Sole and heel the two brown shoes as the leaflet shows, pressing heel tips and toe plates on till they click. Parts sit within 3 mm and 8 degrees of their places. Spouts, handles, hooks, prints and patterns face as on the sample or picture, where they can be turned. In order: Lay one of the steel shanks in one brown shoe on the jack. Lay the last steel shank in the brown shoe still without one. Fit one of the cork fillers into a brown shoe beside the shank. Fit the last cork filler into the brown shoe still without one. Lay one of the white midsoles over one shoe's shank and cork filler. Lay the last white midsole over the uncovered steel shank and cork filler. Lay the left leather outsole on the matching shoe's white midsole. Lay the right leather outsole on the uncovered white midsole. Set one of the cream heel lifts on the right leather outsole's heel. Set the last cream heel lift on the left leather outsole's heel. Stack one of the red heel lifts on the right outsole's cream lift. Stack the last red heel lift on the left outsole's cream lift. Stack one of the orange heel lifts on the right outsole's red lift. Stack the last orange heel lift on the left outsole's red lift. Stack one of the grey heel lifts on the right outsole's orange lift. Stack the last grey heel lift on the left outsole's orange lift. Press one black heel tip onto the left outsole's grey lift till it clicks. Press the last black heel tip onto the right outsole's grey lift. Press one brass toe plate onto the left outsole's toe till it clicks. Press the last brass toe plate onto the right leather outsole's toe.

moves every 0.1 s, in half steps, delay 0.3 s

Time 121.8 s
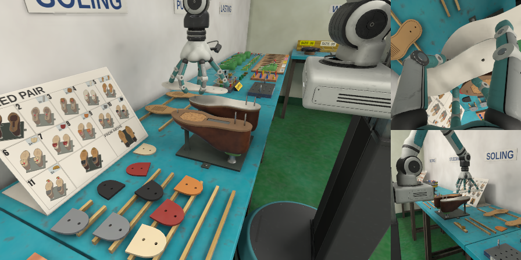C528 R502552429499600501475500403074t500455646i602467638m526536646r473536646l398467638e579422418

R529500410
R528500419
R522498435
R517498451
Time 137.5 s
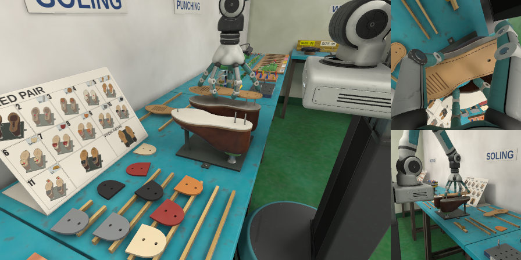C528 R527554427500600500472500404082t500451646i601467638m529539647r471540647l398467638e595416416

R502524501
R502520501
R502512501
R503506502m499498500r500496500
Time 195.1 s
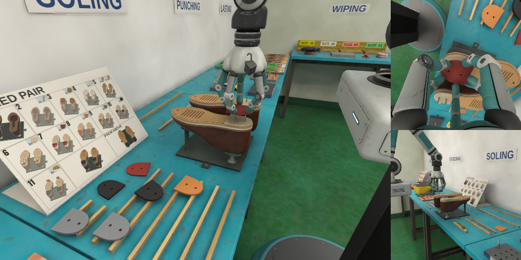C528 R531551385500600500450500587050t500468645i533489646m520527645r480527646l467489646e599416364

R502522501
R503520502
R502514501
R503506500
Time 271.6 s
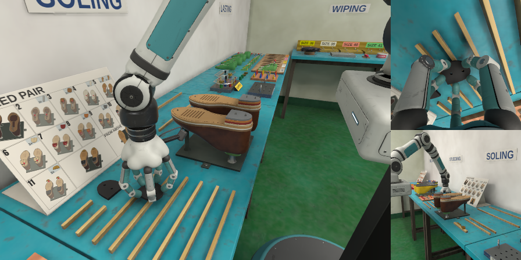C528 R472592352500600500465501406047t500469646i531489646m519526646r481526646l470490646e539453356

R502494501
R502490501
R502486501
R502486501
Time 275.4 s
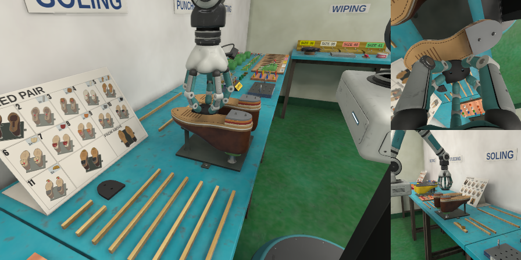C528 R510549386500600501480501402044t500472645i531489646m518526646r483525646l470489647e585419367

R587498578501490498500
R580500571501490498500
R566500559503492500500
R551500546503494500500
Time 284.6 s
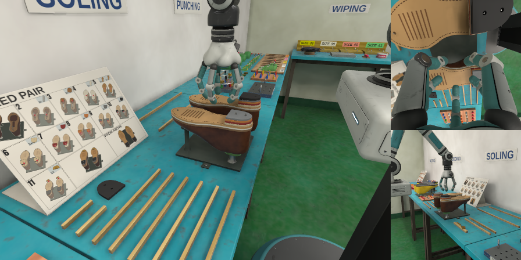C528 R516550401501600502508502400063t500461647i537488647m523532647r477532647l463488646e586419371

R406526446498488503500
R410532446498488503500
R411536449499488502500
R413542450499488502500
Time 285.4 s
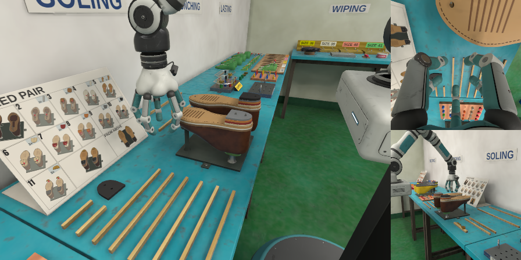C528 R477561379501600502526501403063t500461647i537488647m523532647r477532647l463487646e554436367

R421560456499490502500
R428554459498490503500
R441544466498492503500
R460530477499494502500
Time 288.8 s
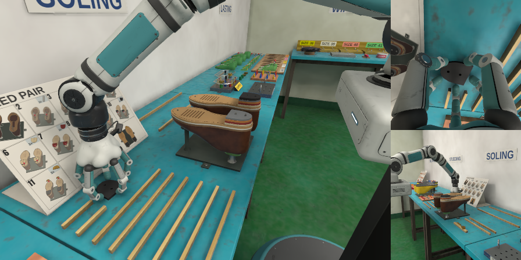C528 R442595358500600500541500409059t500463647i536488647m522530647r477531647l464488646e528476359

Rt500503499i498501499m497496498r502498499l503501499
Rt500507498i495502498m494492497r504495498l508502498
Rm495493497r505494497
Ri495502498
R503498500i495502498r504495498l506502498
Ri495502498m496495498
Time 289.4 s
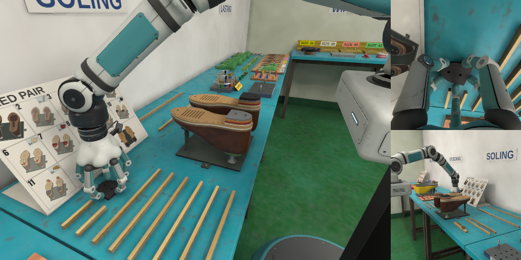C528 R442595358500600500541500409053t500466647i531490647m520528647r479528647l466489647e527476359

R504498501
hold
R502496501
hold
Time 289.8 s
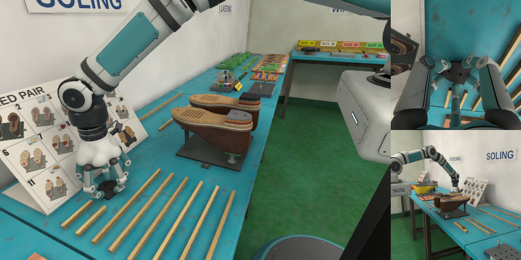C528 R442595358500600500541500409047t500470646i531490646m519526646r480526646l469489646e528476359

R502494501
R504490501
R504486501
R502484501
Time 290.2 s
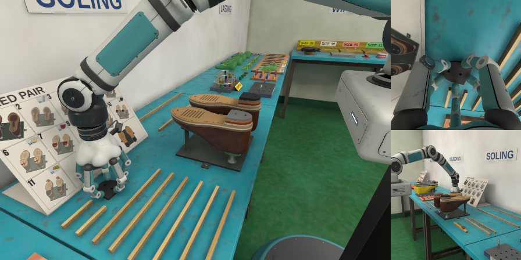C528 R442595358500600500541500409047t500470646i531490646m519525646r480526646l469489646e528476359

R502484501
hold
hold
R502498501
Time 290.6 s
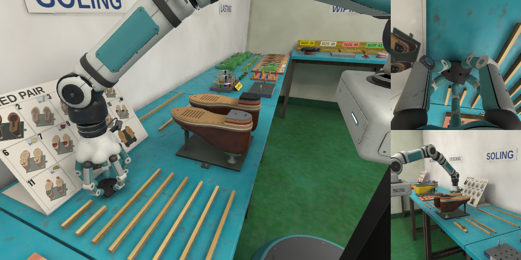C528 R442593358500600500541500409047t500470646i531490646m519525646r480526646l469489646e528474359

hold
hold
R506494502500504500500
R512488504500510500500
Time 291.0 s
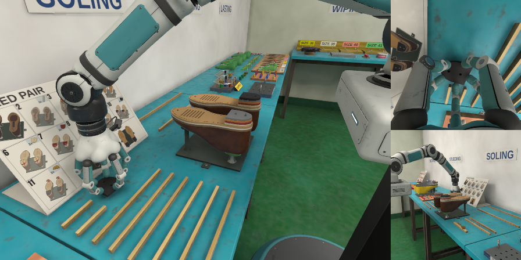C528 R442592358500600500541500409047t500470646i531490646m519525646r480526646l469489646e528474359

R524480507500520503500
R538474512500532500500
R550466516500546500500
R562458519500560500500
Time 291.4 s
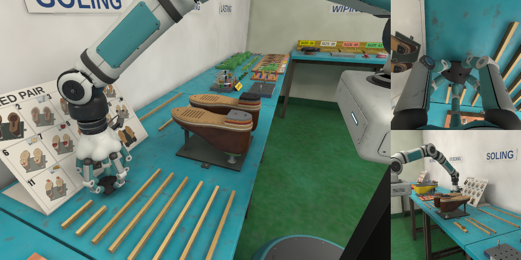C528 R444591359500600500536500407047t500470646i531490646m519525646r480526646l469489646e529472359

R571452521500568500500
R575448522500572500500
R577448523500574500500
R577448523498574499500
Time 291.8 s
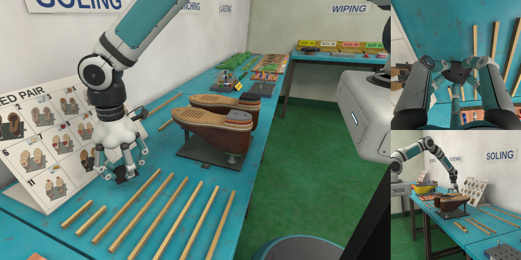C528 R453585362500600500506500400047t500470646i531490646m519525646r480526646l469489646e535460361

R576448524500574497500
R577448523500574497500
R577448523501574498500
R576450524500574500500
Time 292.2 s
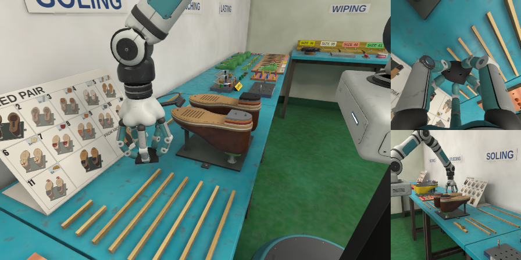C528 R471573367499600500447500415047t500470646i531490646m519525646r480526646l469489646e546444363

R576452524500574500500
R579452524498576499500
R577454523500576497500
R577458523500574497500
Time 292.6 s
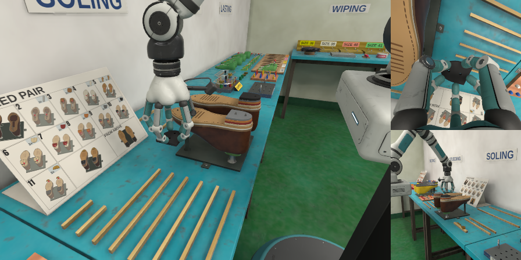C528 R487562372499600500411500455047t500470646i531490646m519525646r480526646l469489646e560432365

R576462524500574500500
R576466524500574500500
R576472524501574498500
R577480523500574497500
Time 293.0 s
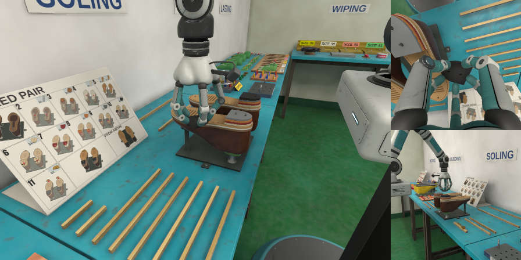C528 R503553377500600500400500509047t500470646i531490646m519525646r480526646l469489646e576423365

R573490522500570500500
R567496520500564500500
R554500517500552500500
R542502513500540500500
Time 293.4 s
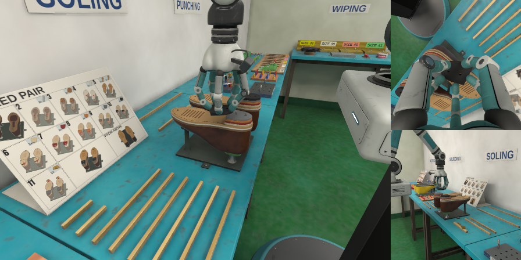C528 R519548381500600500420500560047t500470646i531490646m519525646r480526646l469489646e591417365

R527504510501526498500
R517502507500514497500
R508500503498506499500
R503500502500502500500
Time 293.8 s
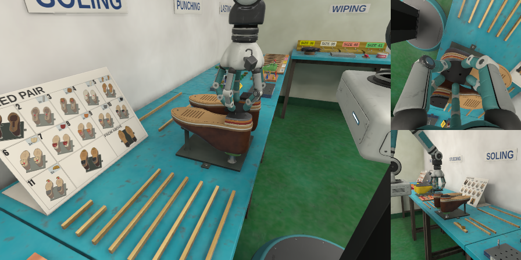C528 R530548385500600500446500584047t500470646i531490646m519525646r480526646l469489646e600416363

R502500501
hold
hold
hold
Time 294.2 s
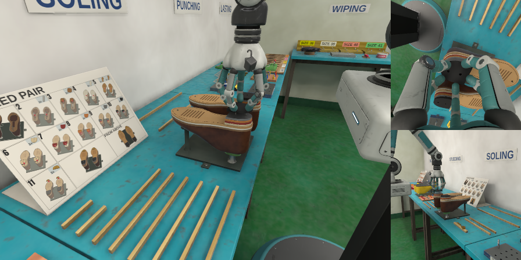C528 R531549385500600500450500587047t500470646i531490646m519525646r480526646l469489646e601415363

hold
hold
R502500501
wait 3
R502502501
R502506501
R502510501
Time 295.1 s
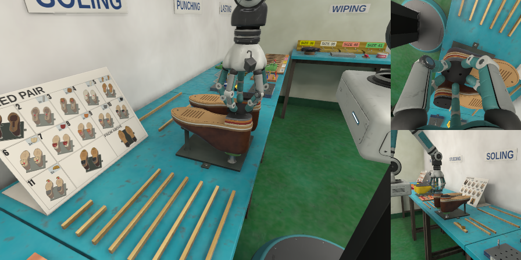C528 R531549385500600500450500587047t500470646i531490646m519525646r480526646l469489646e600416364

R500510503
R502510501
R502510501
R502508501
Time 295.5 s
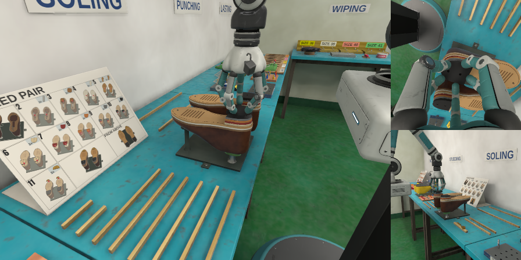C528 R531551385500600500450500587047t500470646i531490646m519525646r480526646l469489646e599416364

R502504501499502502500
hold
hold
R502504501t500503499i493503498m496494498r505495498l507502498
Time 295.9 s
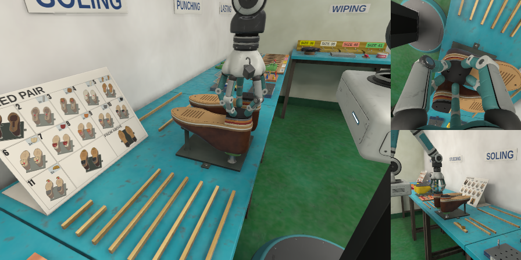C528 R531553385501600500450500587047t500470646i530489646m518525646r480526646l468489646e597416365

R502506501t500505499i491504497m494492497r507493497l509503497
R502512501t500505498i490504496r507492496
R502516501l510504496
R502522501
R502526501
R502528501
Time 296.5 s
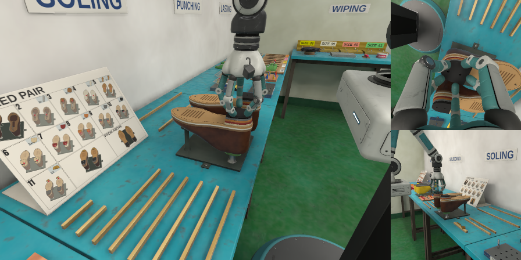C528 R531553385500600500451500587046t500470646i530489646m518525646r480526646l468489646e597416365

hold
R503530500
R503528500
R502522501
R502514501
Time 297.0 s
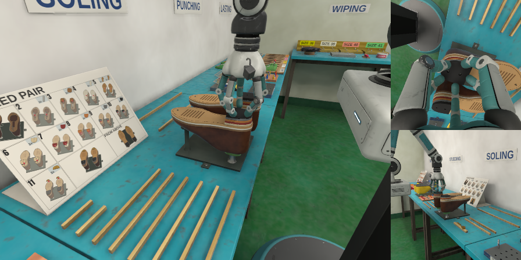C528 R531553385499600500451500587047t500470645i530489646m518525646r480526646l468489645e596416365

R503506500
R503498500
R502496501
R502494501
hold
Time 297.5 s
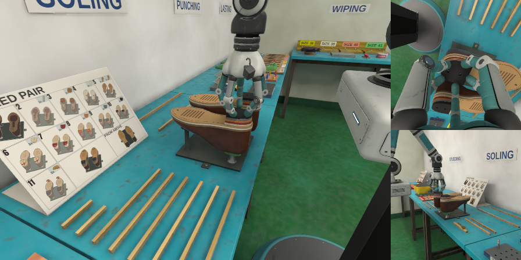C528 R531553385500600500451500587047t500470645i530489646m518525646r480526646l468489646e597416365

hold
R502496501t500504499i492504497m495493497r506493497l509503497
R502498501t500501499i496502498m498497498r504497498l505502498
Rt500494501i504500500m503504500r499503500l498500500
Rt500491501i507499501m505506501r498506501l495499501
Rt500491501i508498501m505507501r497507501l494498501
R503500500t500495500i505498500m503504500r498504500l496499500
Rt500499500i502499500r499501500
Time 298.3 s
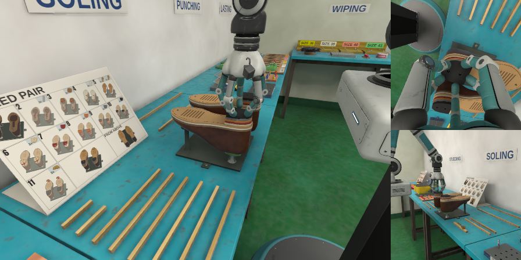C528 R531553385500600499451500587047t500469646i530489646m518525646r480526646l468489646e597416365

hold
hold
R502496501
R502492501
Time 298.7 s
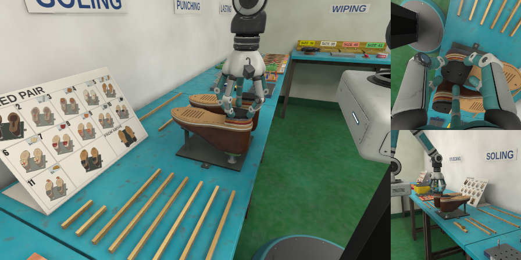C528 R531553385500600499451500587062t500461647i537488647m523531646r477531646l463488646e597416365

R502488501
R502488501
R502488501
R502490501
hold
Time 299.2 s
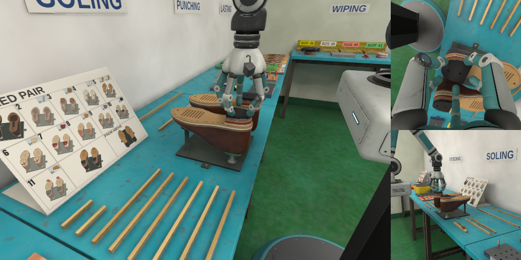C528 R531551385500600499451500587061t500461647i537488647m523531646r477531647l463488646e598416364

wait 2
Rt500497501i504499501m501502501r498502501l496499502
Rt500485504i516495503m508512504r491512504l481494504
Rt500467504i542486501m519527504r481526504l457486501
Rt500459501i563479487m523532501r475535500l437479487
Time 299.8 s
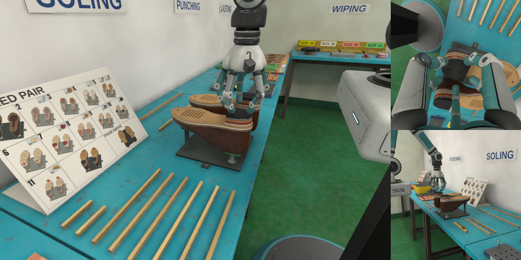C528 R530550385500600499451500587062t500461647i537488647m523531646r477531647l463488646e600416364

Rt500465497i558481480m522530497r480527497l444481480
Rt500480496m514519496r487519496
Rt500489497i514496490r494509497
Rt500495498i506499495l494498495
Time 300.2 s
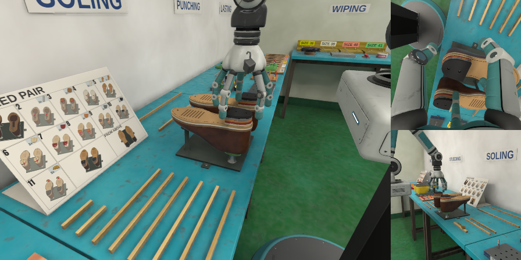C528 R530550385500600499451500587132t500424651i587471646m543559651r456560651l412472645e600416364

Rt500499499i503499497m501501499
R504498505t500505499m498497499r501498499l498500498
R507494510500498500500t500509500m496494500r504495500
R512492525500496500500t500510500m495492500r505492500
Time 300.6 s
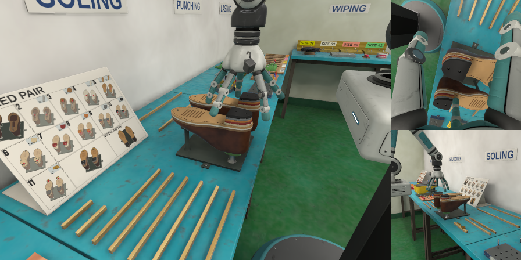C528 R530550385500600499451500587158t500409647i611464631m552573647r448572647l389464631e600416364

R519492545500492500500t500511500m494492500r506492500
R529492567500490500500t500508500m494492500r506491500
R535496581500488500500t500507500m494492500r506491500
R539498591500488500500t500505500m494491500r506491500
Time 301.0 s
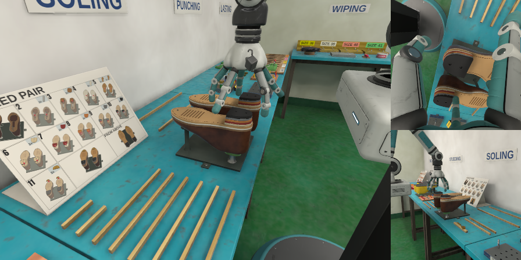C528 R532549387500600499450500586149t500418647i611464631m549567647r451567647l390464632e601415364

R539500594501488498500t500505500m494491500r506491500
R541498595501486498500t500506500m494492500r507491500
R539498594503486500500t500507500m494492500r507491500
R539500594503486500500t500508500m493491500r507491500
